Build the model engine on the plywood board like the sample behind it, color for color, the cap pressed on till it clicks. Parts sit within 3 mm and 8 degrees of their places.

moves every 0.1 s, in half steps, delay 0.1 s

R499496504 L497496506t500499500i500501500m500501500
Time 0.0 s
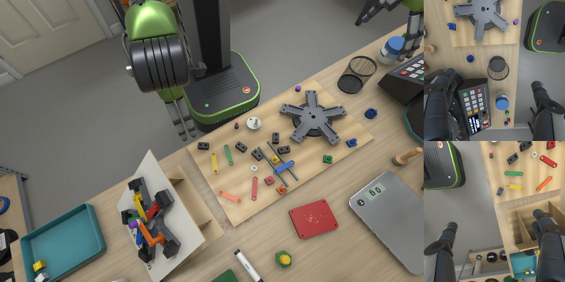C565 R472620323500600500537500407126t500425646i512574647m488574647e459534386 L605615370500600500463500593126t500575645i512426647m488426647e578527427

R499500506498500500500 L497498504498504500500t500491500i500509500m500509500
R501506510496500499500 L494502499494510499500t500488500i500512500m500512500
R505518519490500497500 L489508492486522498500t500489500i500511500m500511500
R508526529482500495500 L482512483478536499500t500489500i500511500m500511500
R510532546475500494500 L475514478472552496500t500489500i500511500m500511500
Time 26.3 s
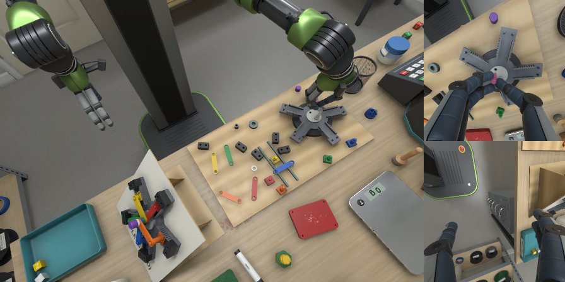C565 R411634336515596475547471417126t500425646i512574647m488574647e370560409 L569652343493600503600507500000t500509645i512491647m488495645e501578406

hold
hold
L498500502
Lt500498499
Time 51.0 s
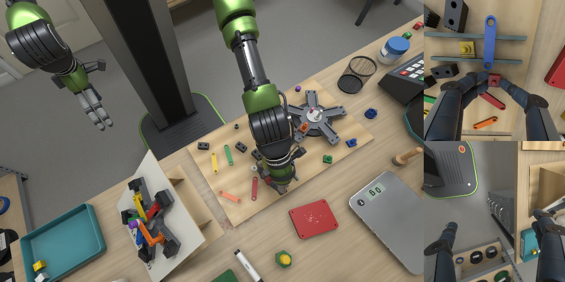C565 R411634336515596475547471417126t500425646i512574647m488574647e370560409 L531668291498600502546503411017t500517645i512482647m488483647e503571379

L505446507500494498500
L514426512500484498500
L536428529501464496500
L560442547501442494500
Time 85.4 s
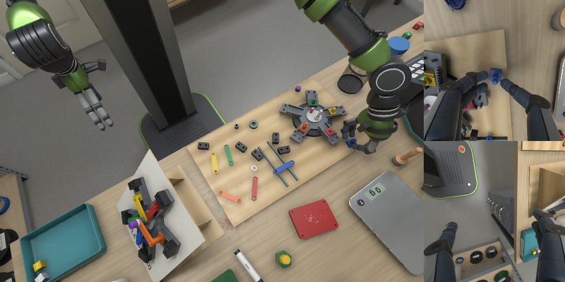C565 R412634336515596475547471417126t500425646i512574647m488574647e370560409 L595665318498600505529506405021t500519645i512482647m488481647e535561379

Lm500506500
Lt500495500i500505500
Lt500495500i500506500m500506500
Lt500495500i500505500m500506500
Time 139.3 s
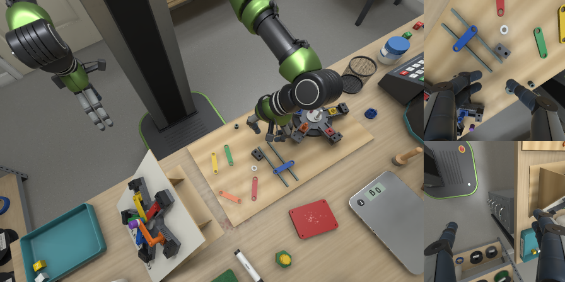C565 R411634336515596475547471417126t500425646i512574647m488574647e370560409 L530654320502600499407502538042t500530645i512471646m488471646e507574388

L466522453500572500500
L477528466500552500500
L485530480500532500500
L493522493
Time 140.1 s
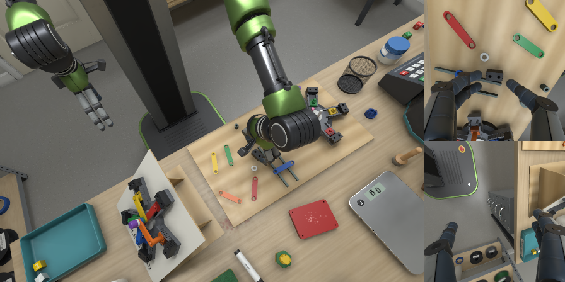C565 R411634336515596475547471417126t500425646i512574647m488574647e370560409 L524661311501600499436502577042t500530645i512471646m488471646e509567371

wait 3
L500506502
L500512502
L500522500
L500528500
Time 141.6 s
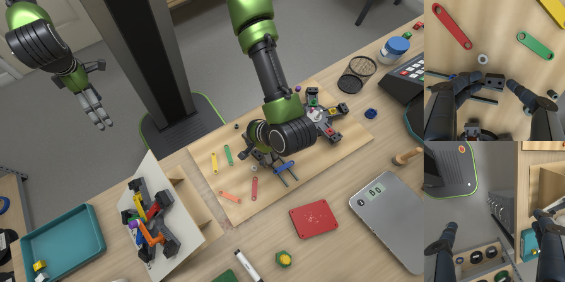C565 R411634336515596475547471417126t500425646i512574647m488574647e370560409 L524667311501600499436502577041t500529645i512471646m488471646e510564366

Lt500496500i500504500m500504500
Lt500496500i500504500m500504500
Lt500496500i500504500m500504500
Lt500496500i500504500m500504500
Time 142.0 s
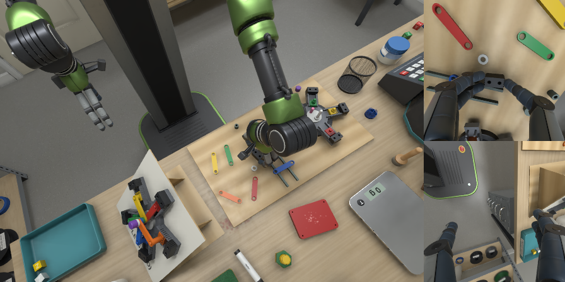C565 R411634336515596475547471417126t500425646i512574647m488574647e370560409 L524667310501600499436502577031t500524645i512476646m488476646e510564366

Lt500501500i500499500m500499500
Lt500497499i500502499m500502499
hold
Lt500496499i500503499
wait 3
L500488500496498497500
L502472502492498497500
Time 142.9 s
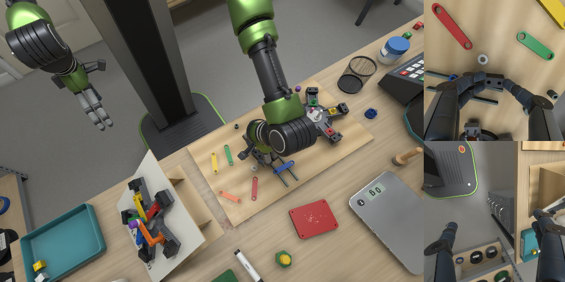C565 R411634336515596475547471417126t500425646i512574647m488574647e370560409 L524667311501600499436502577029t500523645i512477646m488477646e510564366

L507448507486498496500
L520426515484498496500
L553422528481494493500
L585428541481488491500
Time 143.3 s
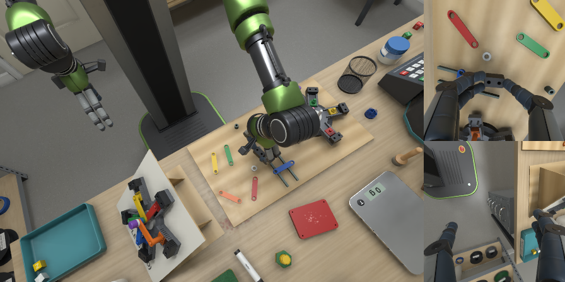C565 R411634336515596475547471417126t500425646i512574647m488574647e370560409 L525660311503600493435507576029t500523645i512477646m488477646e507570376

L610440550481484491500
L620450554483482491500
L614466551489484492500
L601488545497486495500
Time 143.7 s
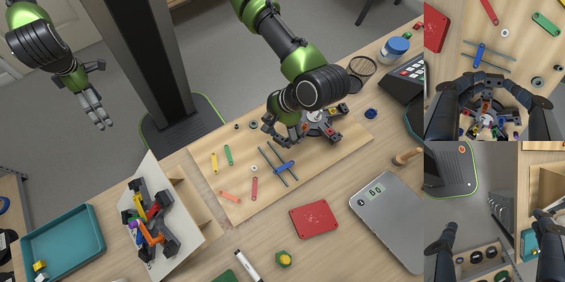C565 R411634336515596475547471417126t500425646i512574647m488574647e370560409 L541649317508598482431518570029t500523645i512477646m488477646e508574389

L570520530508490501500
L540550516517494509500
L518558505526498514500
L506548499530500518500
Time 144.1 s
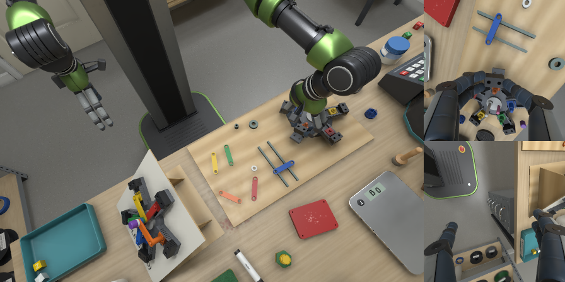C565 R411634336515596474547471417126t500425646i512574647m488574647e370560409 L554651323509598484426517565029t500523645i512477646m488477646e513573388

L502526498522500513500
L500510500513500508500
hold
L497498504
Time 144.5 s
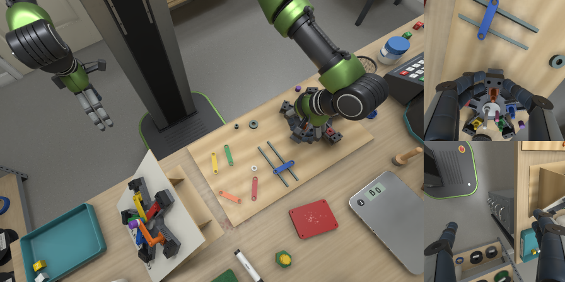C565 R412634335515596475547471417126t500425646i512574647m488574647e370560409 L555657323501600498425502566029t500523645i512477646m488477646e521566377

hold
hold
hold
hold
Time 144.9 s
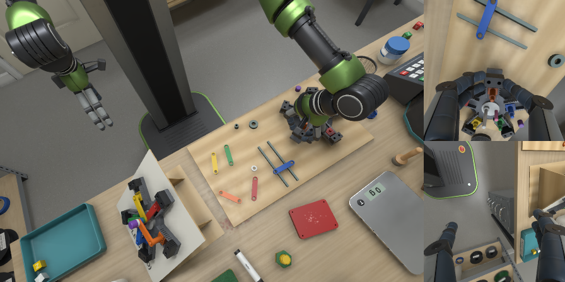C565 R411634336515596474547471417126t500425646i512574647m488574647e370560409 L555657324501600498425502566029t500523645i512477646m488477646e521566377

hold
hold
hold
hold
L498498502
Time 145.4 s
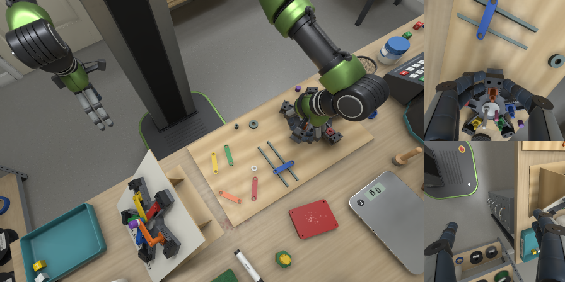C565 R411634336515596475547471417126t500425646i512574647m488574647e370560409 L555657323501600498425502566029t500523645i512477646m488477646e521566377

hold
hold
L498498502
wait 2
L498500502
L498504502502500500500
L498508500
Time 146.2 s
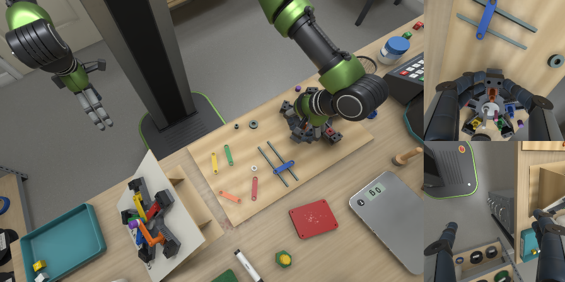C565 R411634336515596475547471417126t500425646i512574647m488574647e370560409 L555657323501600498425502566029t500523645i512477646m488477646e521566377

L500510500
L500512500
L500512502
L500512502
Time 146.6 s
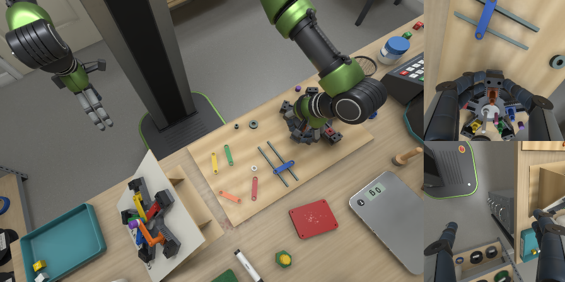C565 R412634336515596475547471417126t500425646i512574647m488574647e370560409 L555659323500600499425501566029t500523645i512477646m488477646e522565375

L498512502
hold
L498504502
hold
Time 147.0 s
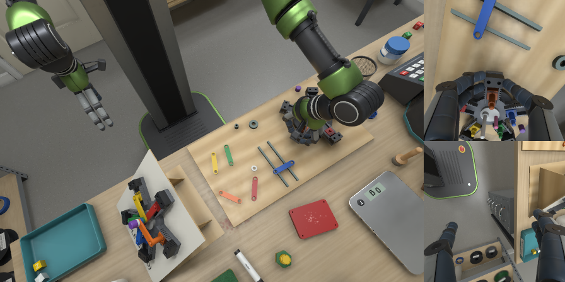C565 R412634336515596475547471417126t500425646i512574647m488574647e370560409 L555661323500600499425501566029t500523645i512477646m488477646e523564374

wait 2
Lt500499500i500501500m500501500
Lt500501500i500501500m500501500
Lt500502500i500498500m500498500
Lt500503500i500497500m500497500
hold
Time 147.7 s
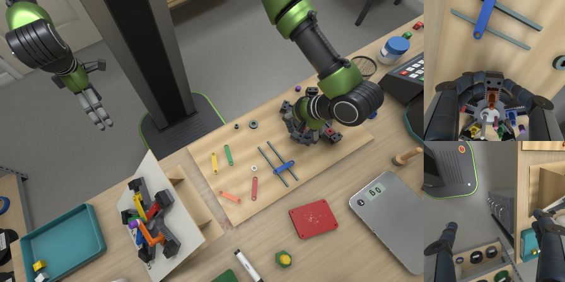C565 R412634336515596475547471417126t500425646i512574647m488574647e370560409 L555661323500600499425501566031t500524645i512476646m488476646e523564374

Lt500503500
hold
Lt500502500i500499500
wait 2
L500486502489500492500
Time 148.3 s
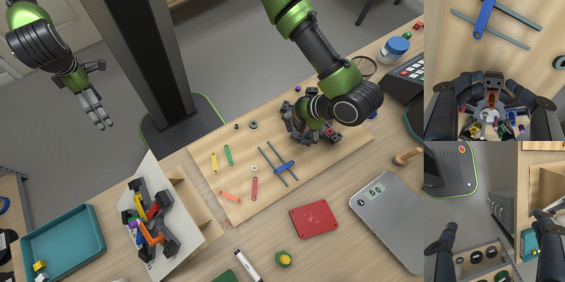C565 R411634336515596475547471417126t500425646i512574647m488574647e370560409 L555661323500600499425501566037t500528645i512473646m488474646e523564374

L498468502480500487500t500496500i500504500m500503500
L493438503474500482500m500504500
L486414496474496484500t500495500i500505500
L462418468483484491500t500496500i500504500m500504500
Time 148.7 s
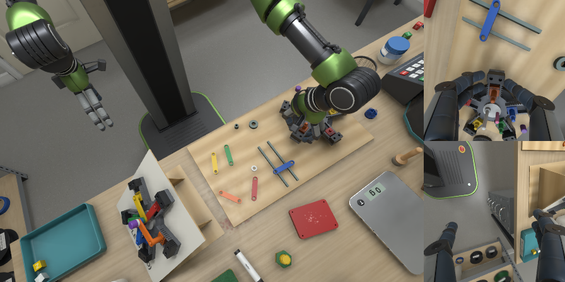C565 R412634336515596475547471417126t500425646i512574647m488574647e370560409 L555655323507599489426513566032t500525645i512476646m488476646e517570382

L437440434492470503500i500502500m500501500
L413470405503460510500i500502500m500502500
L403490389506454515500t500498500i500502500
L395500384508450513500t500500501i500501500
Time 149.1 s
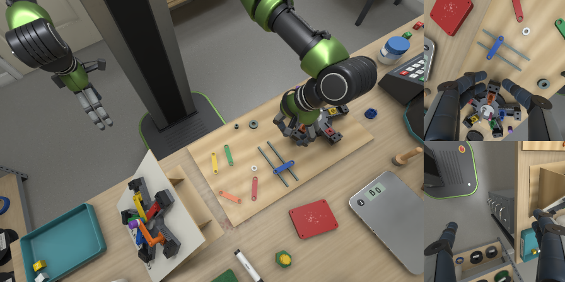C565 R411634336515596474547471417126t500425646i512574647m488574647e370560409 L545646312509599486416515552026t500522645i512479646m488478646e511572385

L395504386508450511500
L398502392509452507500t500501500
L407502404507456507500
L428502425507466505500
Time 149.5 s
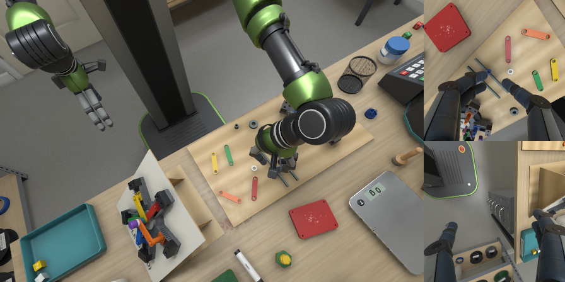C565 R411634335515596475547471417126t500425646i512574647m488574647e370560409 L528647294507600494404508527025t500522646i512480646m488479646e511566371

L451502448508476503500
L474500472
hold
L496498499500498502500
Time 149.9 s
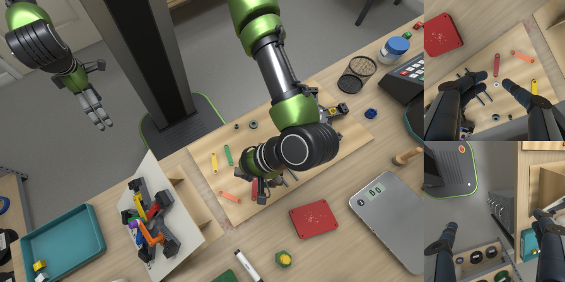C565 R411634335515596475547471417126t500425646i512574647m488574647e370560409 L520647285506600499401506515025t500522645i512480646m488479646e510560361

hold
L500498502
L500498502500500500500
R500504500 L500504500e500504498
R500518500e500520498 L500516502e500518498
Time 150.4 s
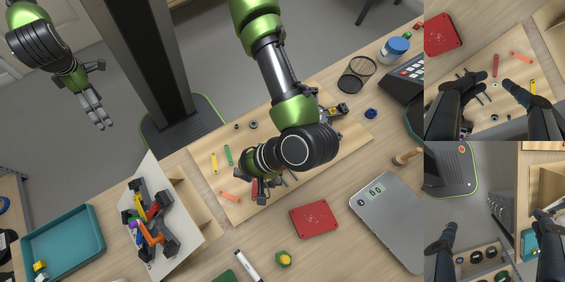C565 R411634336515596475547471417126t500425646i512574647m488574647e370560409 L520647285505600499401505514025t500522645i512480646m488479646e510560360

R500536502e500536498 L500536502e500534498
R500552502e500548498 L500552502e501544496
R500562502e500554498 L500562502e501548492
R500560502e502556498 L500560500e501550494
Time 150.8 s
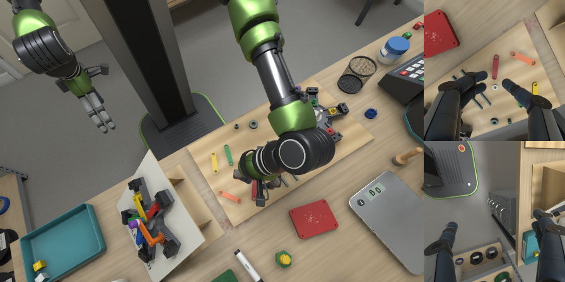C565 R411639336515596475547471417126t500425646i512574647m488574647e370564409 L520652285505600499401505514025t500522645i512480646m488479646e510564360

R500552502e500556500 L500552502e500554500
R500536502e500548502 L500536502e497554506
hold
R500506502
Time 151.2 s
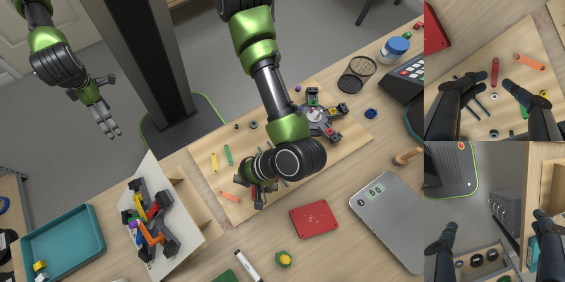C565 R411648335515596475547471417126t500425646i512574647m488574647e370573409 L520661285505600499401505514025t500522645i512480646m488479646e511572359

hold
hold
hold
hold
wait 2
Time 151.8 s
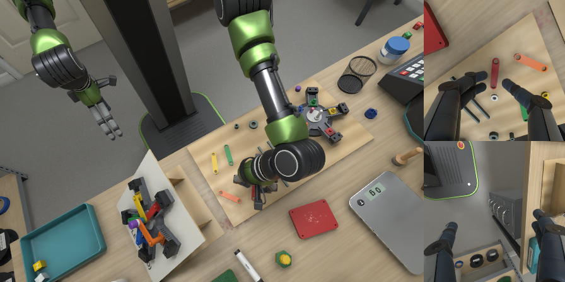C565 R411649335515596475547471417126t500425646i512574647m488574647e370575409 L520662285505600499401505514025t500522645i512480646m488479646e510575360

hold
L500504502
L500512502
L502522500
L502528500
L502526500
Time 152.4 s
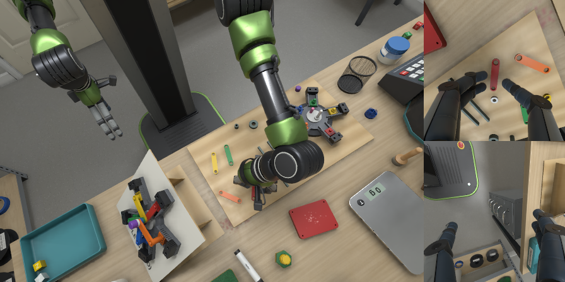C565 R411649336515596475547471417126t500425646i512574647m488574647e370575409 L520664285505600499401505514025t500522645i512480646m488479646e511574359

L500520502
L500510502
hold
hold
